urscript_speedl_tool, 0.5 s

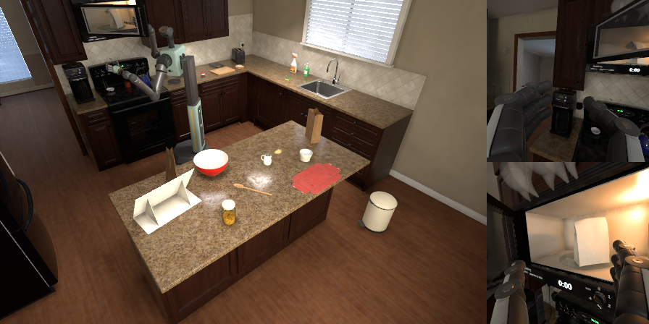R -1256 567 3436, -92 -23 31, 33 -1 94, 126, tips 0 -76 145, 23 74 147, 0 74 147, -23 74 146. L -1299 838 2771, -80 -27 53, 55 -1 83, 47, tips 0 33 145, 23 -32 147, 0 -32 147, -23 -31 146. Base. Camera 2303, 0 59 81, 100 0 0

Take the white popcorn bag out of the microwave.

speedl(in_tool([0.002, 0.005, -0.003, 0.00, 0.00, 0.00]), a=5) # right
rq_move(0) # right
set_thumb([0.000, 0.000, 0.000]) # right
set_index([0.000, 0.000, 0.000]) # right
set_middle([0.000, 0.000, 0.000]) # right
set_ring([0.000, 0.000, 0.000]) # right
speedl(in_tool([0.003, 0.005, -0.001, 0.00, 0.00, 0.00]), a=5) # left
rq_move(160) # left
set_thumb([0.000, 0.000, 0.000]) # left
set_index([0.000, 0.000, 0.000]) # left
set_middle([0.000, 0.000, 0.000]) # left
set_ring([0.000, 0.000, 0.000]) # left
set_base([0.000, 0.000, 0.002])
